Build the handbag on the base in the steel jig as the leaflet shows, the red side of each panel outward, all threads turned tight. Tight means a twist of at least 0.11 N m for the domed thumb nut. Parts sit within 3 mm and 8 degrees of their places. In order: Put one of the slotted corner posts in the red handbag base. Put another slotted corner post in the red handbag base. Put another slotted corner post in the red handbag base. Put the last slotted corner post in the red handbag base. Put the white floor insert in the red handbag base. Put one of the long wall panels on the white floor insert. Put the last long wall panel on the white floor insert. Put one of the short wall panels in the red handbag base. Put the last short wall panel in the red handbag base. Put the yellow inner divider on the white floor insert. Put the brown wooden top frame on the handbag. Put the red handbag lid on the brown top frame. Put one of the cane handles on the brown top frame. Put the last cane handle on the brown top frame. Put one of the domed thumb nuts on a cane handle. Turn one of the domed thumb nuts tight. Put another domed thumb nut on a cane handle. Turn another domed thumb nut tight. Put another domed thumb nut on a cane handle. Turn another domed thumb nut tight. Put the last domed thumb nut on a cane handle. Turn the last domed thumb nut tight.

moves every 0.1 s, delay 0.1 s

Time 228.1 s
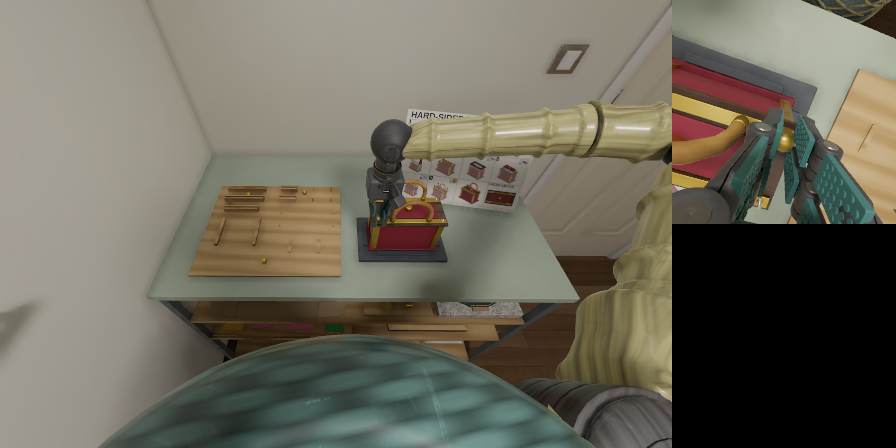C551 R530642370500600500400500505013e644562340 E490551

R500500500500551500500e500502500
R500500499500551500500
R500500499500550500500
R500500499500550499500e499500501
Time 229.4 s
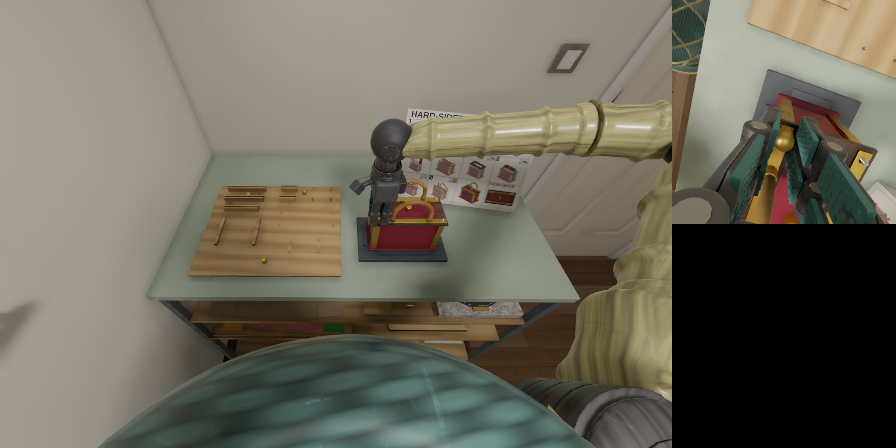C551 R530642370500600500495500600018e644562340 E490551

R497491500500480500500
R499497500500460500500
R499500500500451500500
R499500500500450500500e501503500
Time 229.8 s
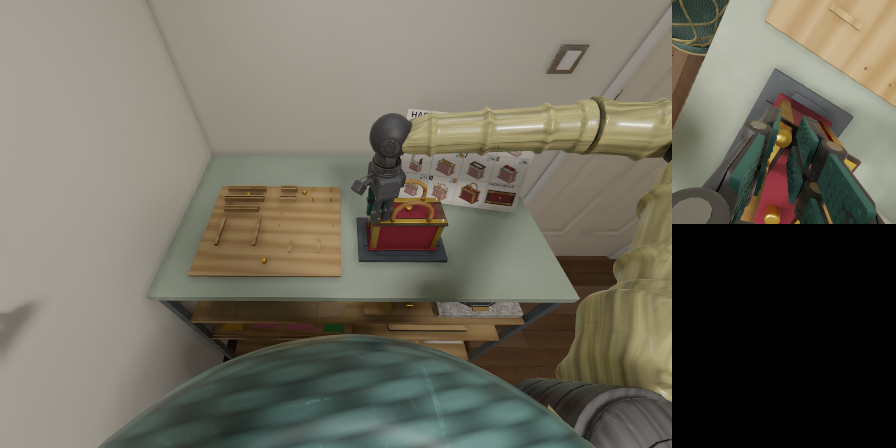C551 R530639370500600500466500594018e644561340 E490551

R499499500500449500500
R500500499500449500500
R500500499500449500500e499500500
R499500500500449500500
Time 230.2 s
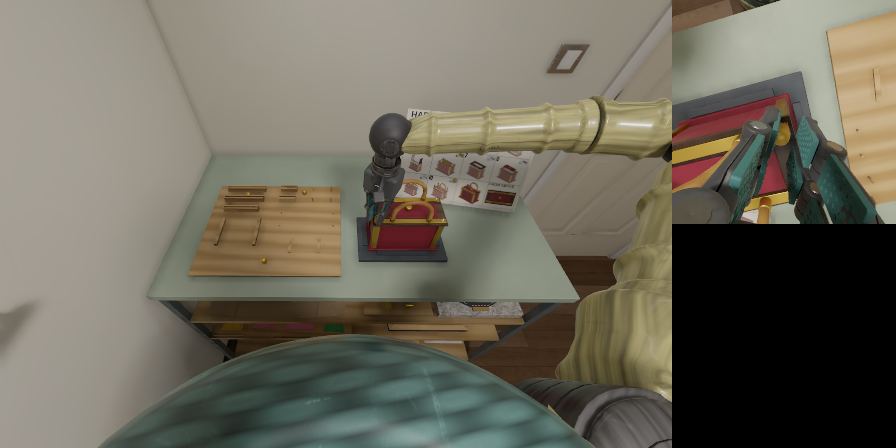C551 R529639370500600500410500543018e644562340 E490551

R499500500500450500500e501504500
R500500500500450500500
R500500500500449500500
R500499500500449500500e499502500
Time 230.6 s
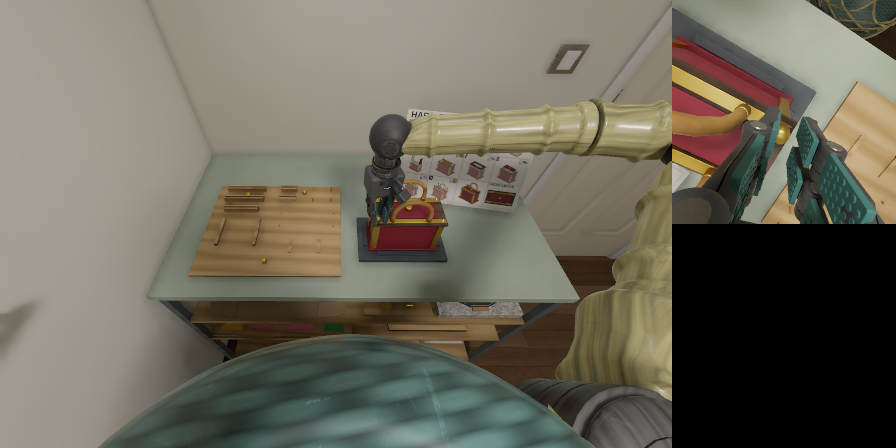C551 R529639370500600501405500468018e644563340 E490551

R499499499500450500500
R500500500500449500500
R500500500500449500500e499500500
R499500500500450500500
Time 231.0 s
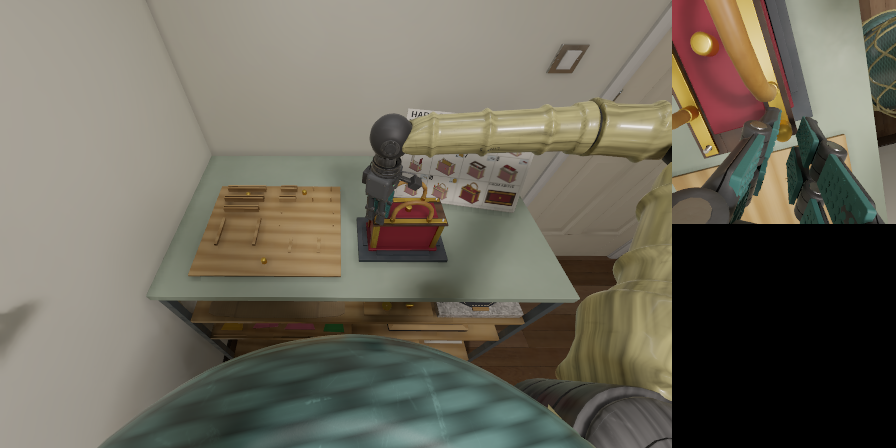C551 R529639370499600501455501410018e644562340 E490551

R499500500500450500500e500502500
R500499500500449500500
R500500499500449500500e500503500
R499500499500450500500
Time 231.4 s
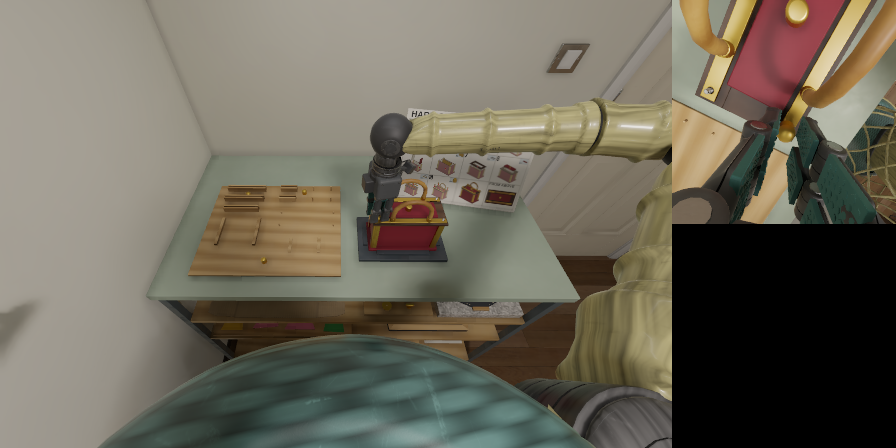C551 R529639370499600501531501405018e645562340 E490551

R500502500500457500500
R502506500500474499500
R502508500
R501505500500500500500
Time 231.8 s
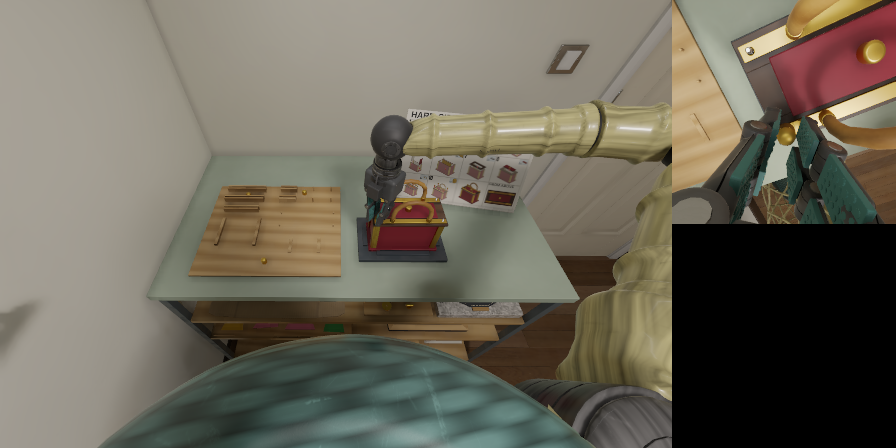C551 R530640370499600500579501439018e645563340 E490551

R500501500500511500482e500504500
R499500499500530500500
R499500499500545500500
R499500500500550500500e500500500
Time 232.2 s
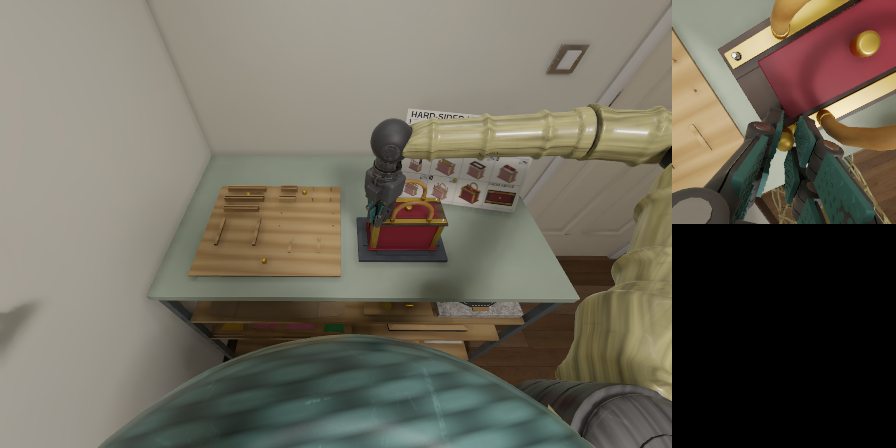C551 R530642370499600500565501424013e645564340 E490551

R499500500500550500500
R500500500500551500500
R500500500500551500500e500502500
R500500500501550500500
